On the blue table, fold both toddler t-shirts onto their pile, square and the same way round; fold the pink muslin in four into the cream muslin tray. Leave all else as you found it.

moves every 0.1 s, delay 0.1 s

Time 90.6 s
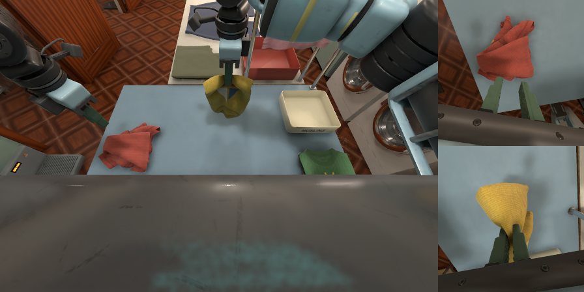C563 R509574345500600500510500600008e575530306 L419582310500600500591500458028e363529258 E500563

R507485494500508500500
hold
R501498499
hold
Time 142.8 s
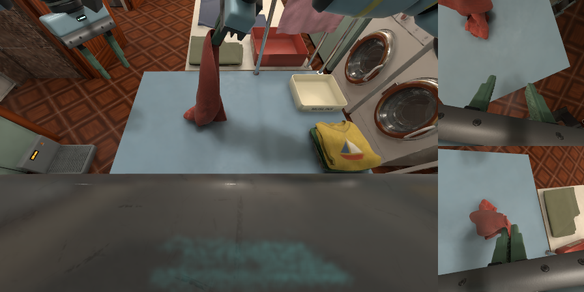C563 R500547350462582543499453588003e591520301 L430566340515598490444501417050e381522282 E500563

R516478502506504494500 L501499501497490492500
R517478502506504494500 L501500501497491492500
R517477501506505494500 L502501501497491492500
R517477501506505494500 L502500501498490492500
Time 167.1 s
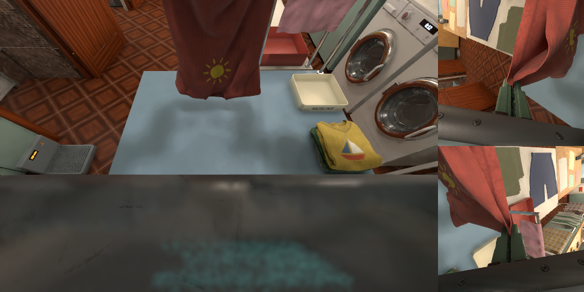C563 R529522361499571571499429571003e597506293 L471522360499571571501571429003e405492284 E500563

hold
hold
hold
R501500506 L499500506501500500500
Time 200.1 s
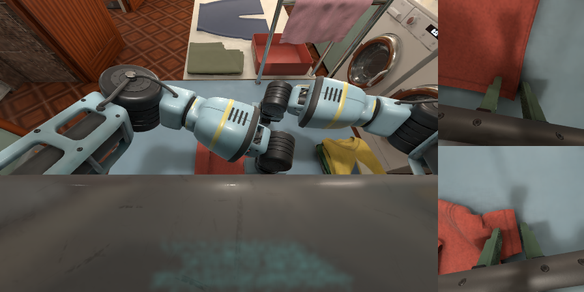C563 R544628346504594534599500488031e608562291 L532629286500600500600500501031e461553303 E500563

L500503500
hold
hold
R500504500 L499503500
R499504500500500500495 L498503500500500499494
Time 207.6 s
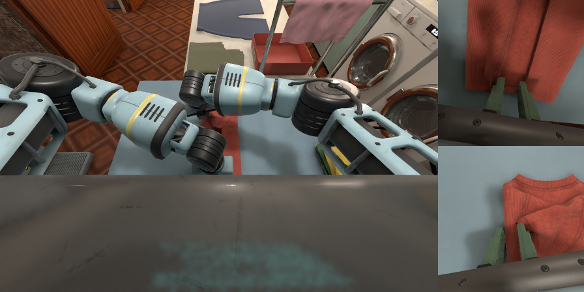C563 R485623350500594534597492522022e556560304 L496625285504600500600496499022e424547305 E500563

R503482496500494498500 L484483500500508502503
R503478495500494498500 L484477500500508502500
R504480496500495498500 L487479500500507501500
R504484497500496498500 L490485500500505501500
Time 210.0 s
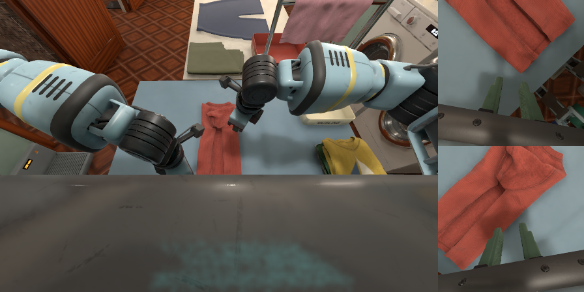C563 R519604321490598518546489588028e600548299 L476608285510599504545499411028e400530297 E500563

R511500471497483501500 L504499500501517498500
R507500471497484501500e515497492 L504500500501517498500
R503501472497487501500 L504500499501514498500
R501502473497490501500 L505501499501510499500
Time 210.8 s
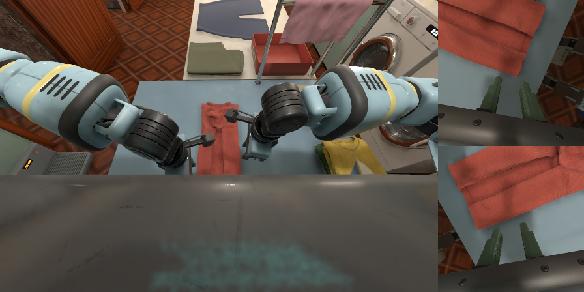C563 R521607297484598506512496599031e607550295 L481610285515599501512500401031e402531298 E500563

R491512472497492500500 L510506498500506499500
R489512473498492501500 L510507499501506498500e509501505
R490510478498494501500e488507505 L508507499500505499500e509502504
R492507484499496500500 L506504499500504500500
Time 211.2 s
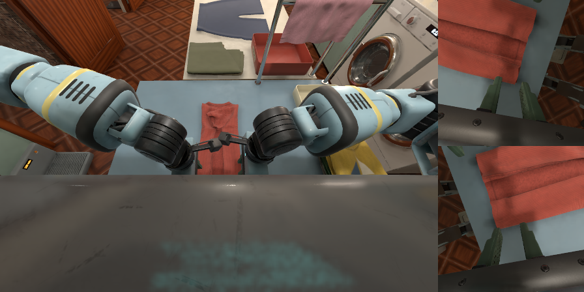C563 R517612286483598501501500600031e603554296 L485612284517599500503500400031e406532300 E500563

R495504492 L504502499
R498502497499499500500
R500500500 L500500500
hold
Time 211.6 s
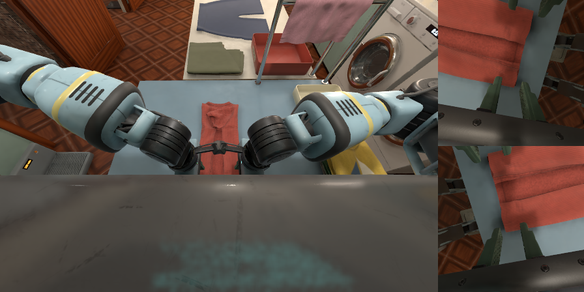C563 R516613284483598500498500600031e601555297 L486613284517599500501500400031e407533301 E500563

R500501500 L500501500
R499507499 L500507500
R498513498 L500513499
R498519497 L501519498
R498523496 L501522498500500499500
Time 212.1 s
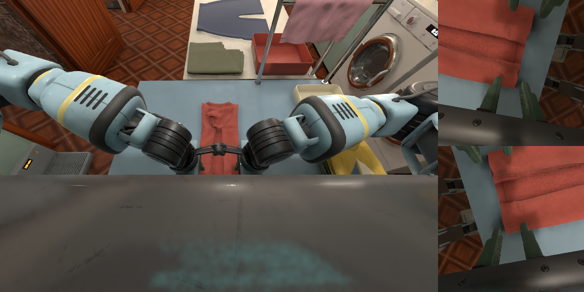C563 R516616283483598499499500600031e600557297 L486616284517599500501500400031e407535301 E500563

R498522497 L501521499
R499518499 L500518500
R500514500 L500515499
R501512500 L500512499
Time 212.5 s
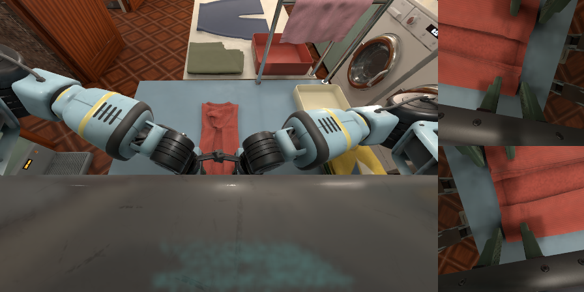C563 R515626282483599499499500600031e599563295 L486626283517598500501500400031e408543301 E500563

R500508500 L500508500
R500505501 L500505501
hold
hold
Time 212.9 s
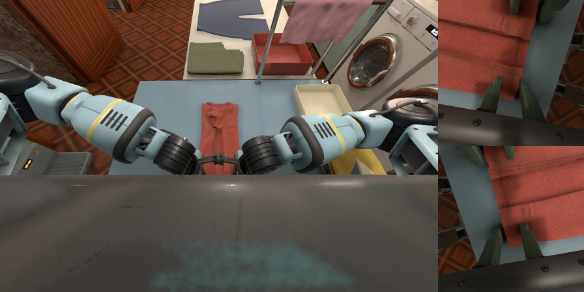C563 R515628282483599500499500600030e600564295 L486628283518598501501500400030e408545302 E500563

R500504501 L500503501e503498501
R500504502500500500497 L500503502499500500496
R500504503 L500503503
R500504502499500500496 L500503503500500500490
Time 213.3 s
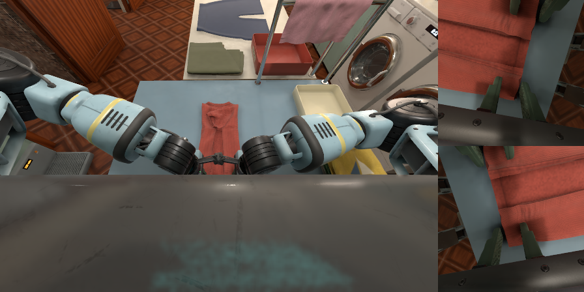C563 R515628283483598501499499600027e599564295 L486628284518598500501500400027e409544302 E500563

R500504503 L500503503
R500504502499500500493 L500503502499500500497
R500504503
R500504502499500500495 L500503502499500500495
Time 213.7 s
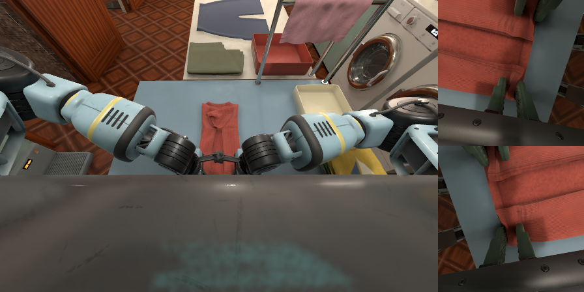C563 R515628284483599501498499600017e600564295 L486628285518598500501500400017e409543302 E500563

R500504502 L500503503
R500504502499500500493 L500503502500500500494
R500504503499500500493 L500503503500500500494
L499503502
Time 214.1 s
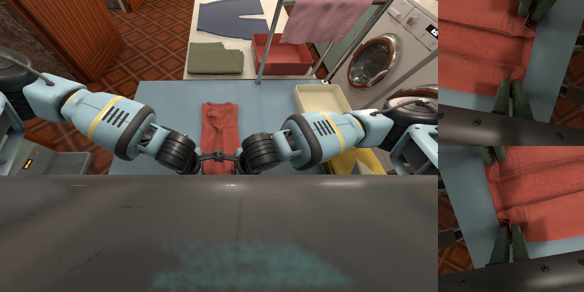C563 R515628285483599500498500600005e600564295 L486628285518598501501501400005e409543302 E500563

R500504502 L499503502
R500504503 L499503503
hold
hold
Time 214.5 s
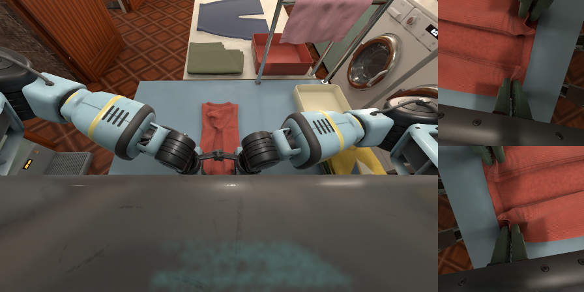C563 R515628285483598500498500600004e600564296 L486628286518598500501500400005e408543302 E500563

hold
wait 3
R501501502 L500500502
R501497502 L500496502
R500491504 L500490504
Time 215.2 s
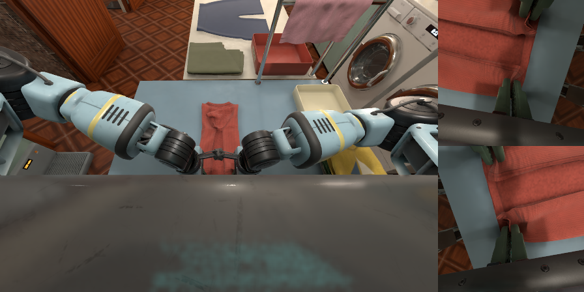C563 R515627285483599500498500600004e600563295 L486627286518598500501500400004e408542301 E500563

R500484505e500487504 L499484505
R500480506e501484504 L499480506
R499478508e501483504 L500478508
R499475513499500500500e502483503 L500475513499500501500
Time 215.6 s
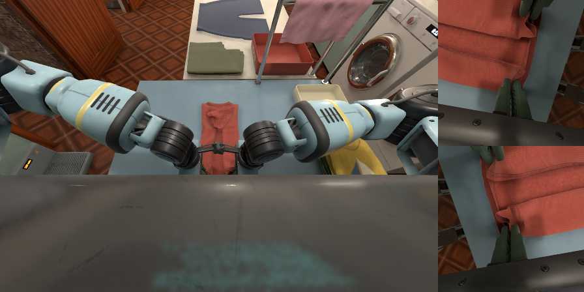C563 R515619288483598500498500600004e600557297 L486619289518598500501500400004e407536301 E500563

R500473517498500500500e502482503 L499473517498500501500
R500470521497500500500 L500471521497500500500
R500470523497500500500 L500470524497500500500
R500471524497500500500 L500471525498500500500
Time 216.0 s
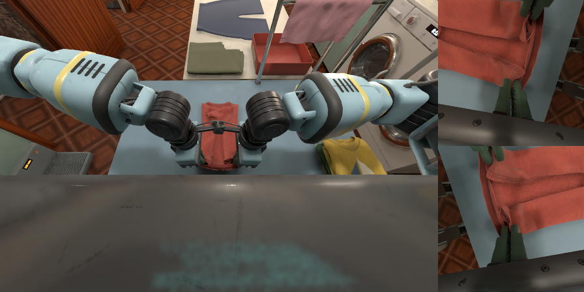C563 R515607297482598496499504600004e601549298 L486607297517598497501496400004e404528299 E500563

R500474523497500500500 L500474523498500500500
R500479519498500500500 L500480519498500500500
R500485513 L501485515498500500500
R500492507499500500500 L500493508
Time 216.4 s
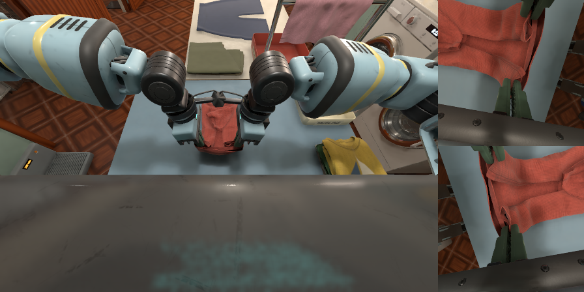C563 R515597305482598493499507600004e601544299 L486597306518598493501493400004e403525298 E500563

hold
hold
hold
hold
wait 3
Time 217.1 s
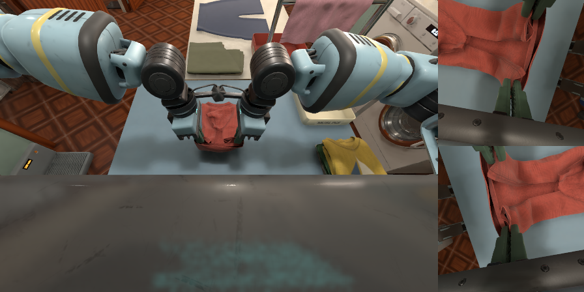C563 R515597305482598493499507600004e600544299 L486597306518598493501493400004e403525298 E500563

R500498510 L501497510
R500495521498500500500 L501495521498500500500e505499502
R500494534497500500500 L501495534497500500500e509501504
R500496542497500500500 L501496543497500500500e512505506
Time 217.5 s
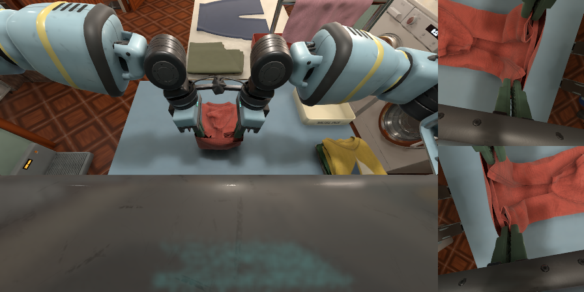C563 R515595314483598490499510600004e599544300 L486595314518598491501490400004e405525299 E500563

R501499547496500500500 L501499547497500500500e516508508
R501502547496500500500 L501503548496500500500e520510509
R500507546496500500500 L501507546496500500500
R500511544497500500500 L501511544497500500500
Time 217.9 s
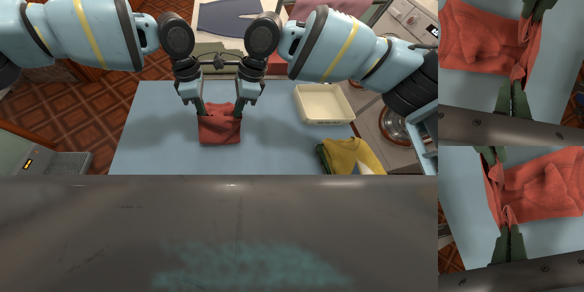C563 R515596334483597484498516599004e590544303 L487596334518597485501484401004e413529303 E500563

R500515538497500500500 L501515539497500501500
R500516534498500500500 L501516535498499501500
R500519530498500500500 L502518530498499500500
R500521526498500500500e474506504 L501521527498500500500
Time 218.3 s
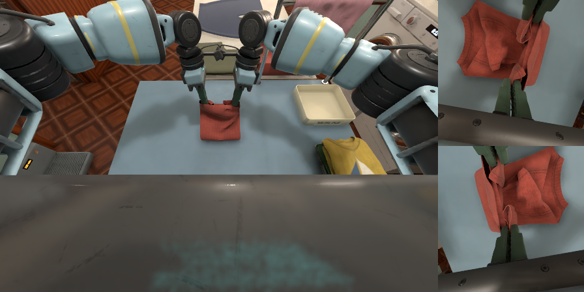C563 R516603349483596480498520598004e579548305 L487603349518596480501479402004e425538306 E500563

R500521523498500499500 L501522524
R500520520499501499500 L500521520499500500500
R500519516499501500500 L500519517499500500500
R501519514 L501518514
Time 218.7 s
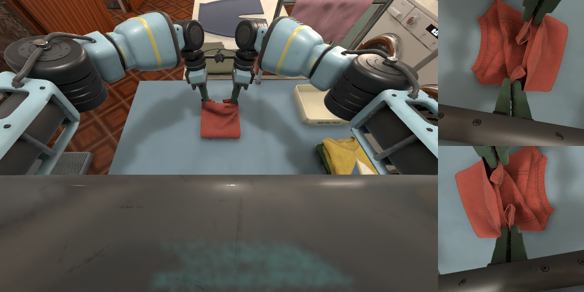C563 R516610356483596477499523597004e570550306 L487610357518596477501477403004e434543307 E500563

R500518512500500500500 L501518513
R500517510 L500517510499499501500
R500513507499500500500 L500514507
R500509504 L501510504500500500500
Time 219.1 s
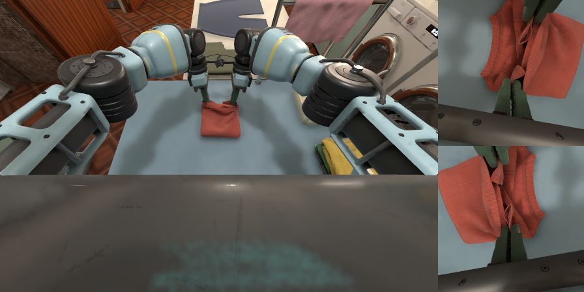C563 R516618361483596476499524597004e560554306 L487618362518595476502476403004e446550306 E500563

R500505501 L500505502
hold
hold
R500500501
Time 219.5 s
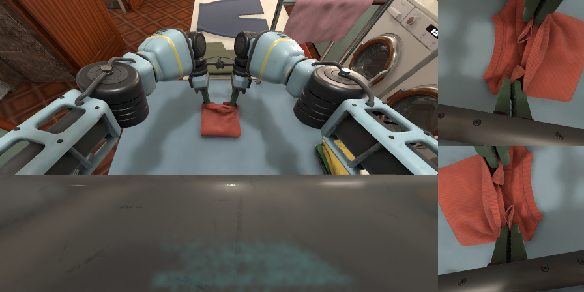C563 R516620362483595476499524597004e555555305 L487620363518596476501476403004e452553305 E500563

hold
hold
hold
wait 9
R500500500501500500504 L500500500500500500503
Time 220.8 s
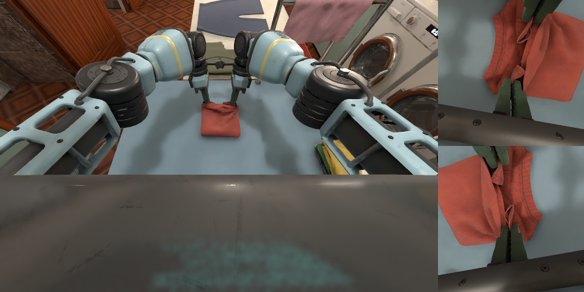C563 R516620362483595476499524597004e554555305 L487620363518596477501476403004e452553305 E500563

R500501500501500500512 L500501500501500500511
R500501501502500500500 L500501501502500500500
R499502502503500500500 L499501502503500500503
R500502505505500500500 L500502505505500500500
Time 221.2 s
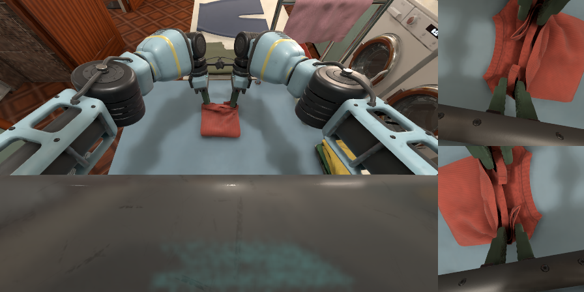C563 R516620362483596478499522598016e558555305 L487620363518596478501478402018e448552305 E500563

R500503507506500500500 L500503508506500500500
R500503511508500500500 L501503511508500500500
R500503514509500500503 L500503514509500500500e494495501
R500503516509500500500 L500502515509500500500
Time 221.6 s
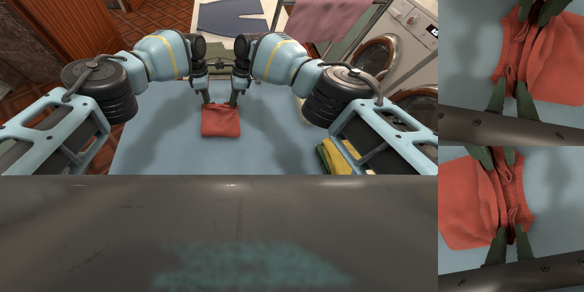C563 R516621366483598488499512599016e561555306 L487621367517598488501488401018e445551306 E500563

R500502515509500500500 L501501515509500500500
R500501512509500500500 L500500512509500500500
R500499509509500500500 L499499509509500500500
R499495505507500501500e517494500 L500495505507500499500
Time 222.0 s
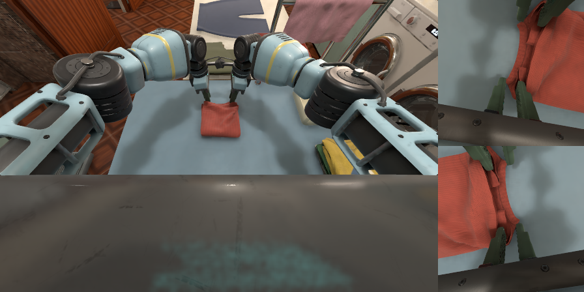C563 R516622372483599501499499600019e564555306 L487621373517599501501501400018e441549306 E500563

R500490501506500501500 L500490501506500499500
R501483499505500500500 L500483499506500500500
R500479499505500500500 L500479498505500500500
R500480499504500500500 L500479499504500500500
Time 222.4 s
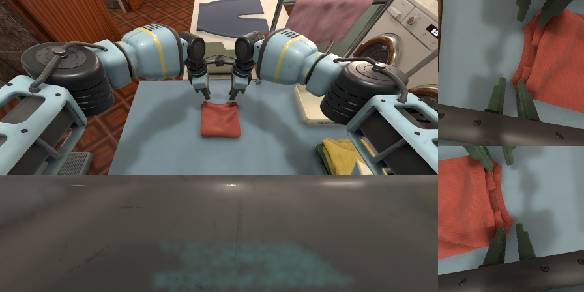C563 R516616372483598510499490599019e572551306 L487616373517598511501511401018e434543307 E500563

R501484499503500500500 L500484499503500500500
R500491499 L500491500
R500497500 Le500495500
hold
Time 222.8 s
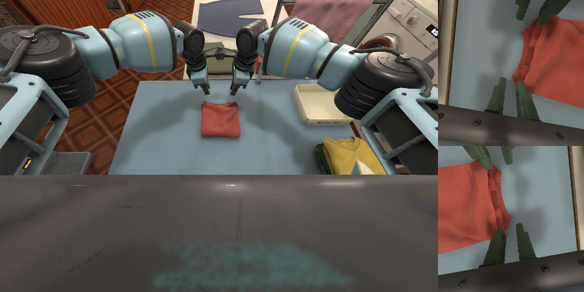C563 R516611372482598514499486599019e574549306 L487611373517598514501514401018e431540307 E500563

hold
R499496492500500499505 L495493491501500500503
R498492483500500498511 L490485483502500501505
R496489473501500497500e516488498 L482476473504500501500
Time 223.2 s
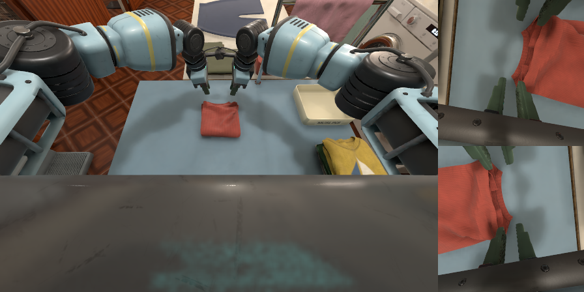C563 R515610371483598513499486599021e575548306 L486610371517597515501515401021e429538306 E500563

R495488466500501496506e515486498 L479472465504500501500
R494489465500501495500 L477471462505500502500
R493494466500501495504 L478475462505500502504
R493496469500500496500 L479478463504499502500e466474481
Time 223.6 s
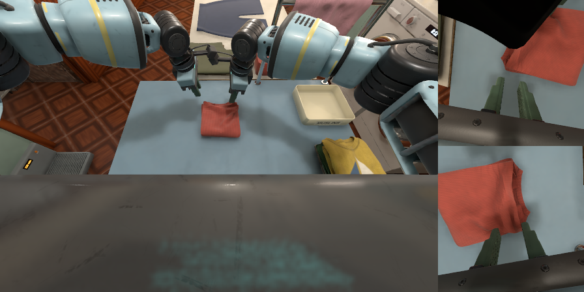C563 R513606356489598514499486599040e582543305 L477598356514596522501523403027e408523300 E500563

R493498471499500497503 L479480463503499502500e470477481
R492500472499500497500e500499500 L480482462502499502500e472481480
R492501473500500497504e498496501 L480483462502500502500
R491504474500500497500 L480486462502500503500
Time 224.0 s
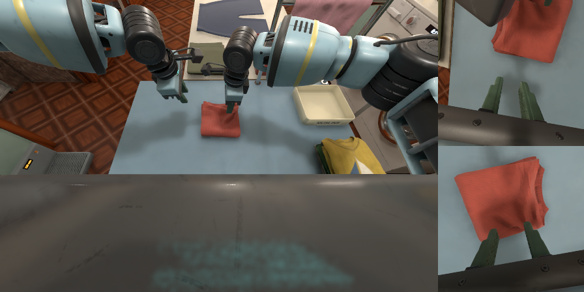C563 R509605343494599514498486599047e582542305 L469589340512595528502528404027e395515291 E500563

R490503476500501498504 L481486463503499503504
R490507477499501497500 L482488463503499502500
R491509479 L483491465503499502500e480493480
R492509483500500498500 L486494471502500502500e486493484
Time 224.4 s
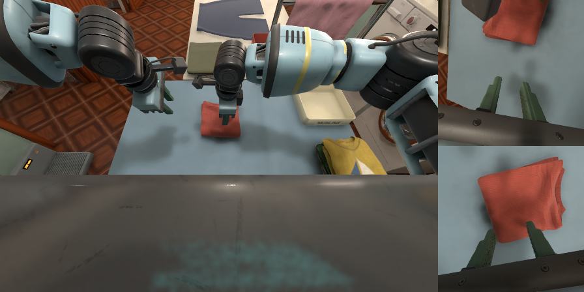C563 R506606334498599514499486599051e580541306 L462584326509594532502532405031e387512284 E500563

R495507489 L490496479501500502500
R497504495500500499500 L495498490
hold
hold
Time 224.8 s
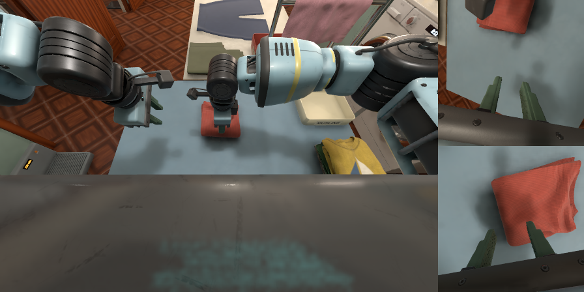C563 R503610329500599514499486599051e577543306 L458582317506594534501534406031e383510279 E500563

L500500500
R500501500
R499507501
R499516501500501500500
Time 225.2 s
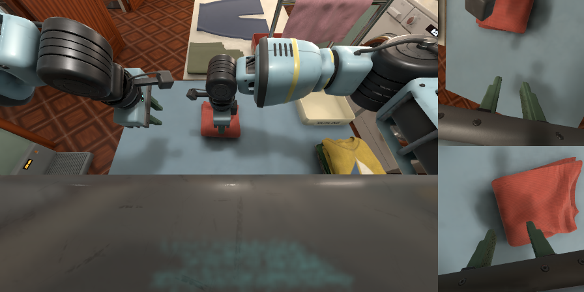C563 R503610329500599514499486599051e577543306 L457582317506594534501534406031e383510279 E500563

R499524502500502500500
R499528503500503500500
R499526502
R500522501e497509500
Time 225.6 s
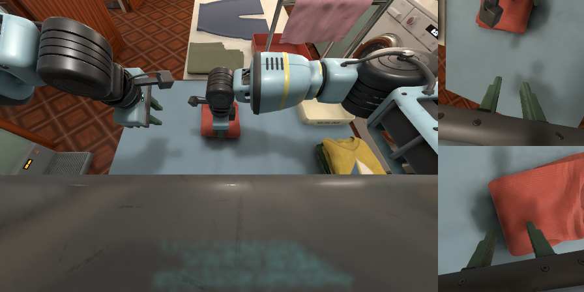C563 R503620330501599514502486599051e575550306 L457582317506594534501534406031e383510279 E500563

R500518501
R500514501
R499509500
R500506500
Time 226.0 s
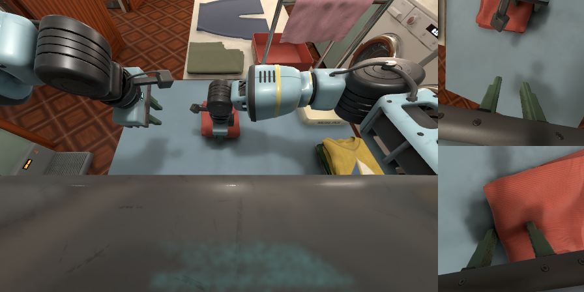C563 R503627330501599514502486599051e574552306 L458582316506594534501534406031e383510279 E500563

hold
hold
R500503501
R500503502500500500495
R500503503
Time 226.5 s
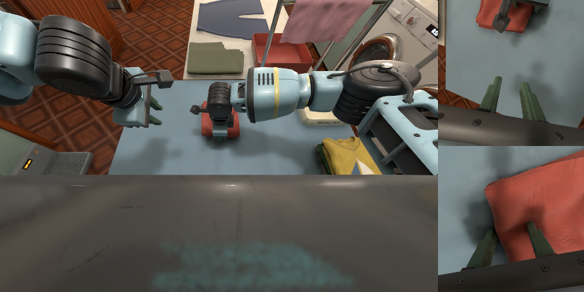C563 R503628330500599514502486599051e574552306 L457582316506594534501534406031e383510279 E500563

R500503504500500500488
R500502503
R501502502500500500490
R501503502500500500490
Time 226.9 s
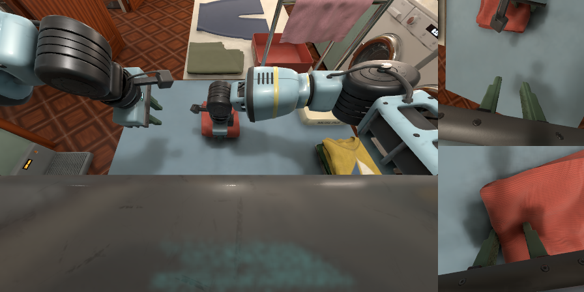C563 R503627332500599515502485599030e574552306 L458582316506594534501534406031e383510279 E500563

R500503502499500500495
R500503502
R501503501499500500492
R501503502
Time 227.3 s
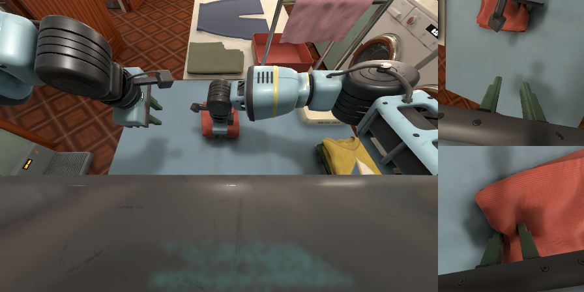C563 R503627333500599515502485599019e574552306 L458582316506594534501534406031e383510279 E500563

R501504502499500500493
R501504502
R500504501499500500494
R501504502499500500494
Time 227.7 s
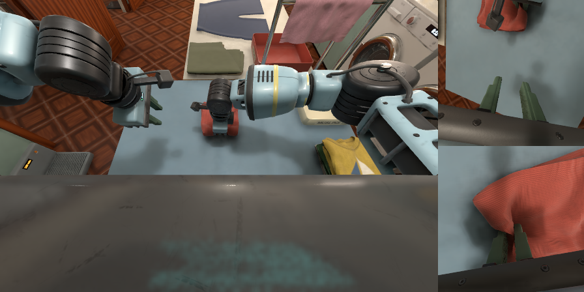C563 R503627334500599515502485599008e574552306 L458582316506594534501534406031e383510279 E500563

R501504502
hold
hold
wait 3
R501500501
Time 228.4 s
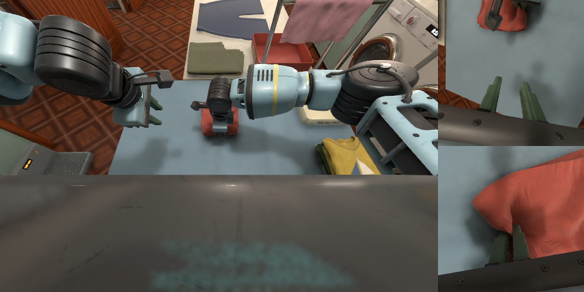C563 R503627334500599514502486599008e573552306 L458582316506594534501534406031e383510279 E500563

R501495502499500500500
R501487504
R501480505498500500500
R500476505498500500500
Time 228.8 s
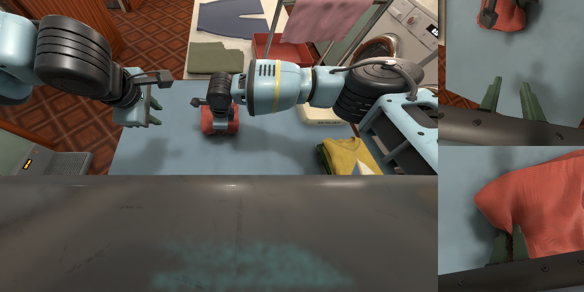C563 R503623335500599513502487599008e574551306 L458582316506594534501534406031e383510279 E500563

R499475507498500500500e498484502
R499474509498500500500
R499472511498500500500
R500471513497500500500
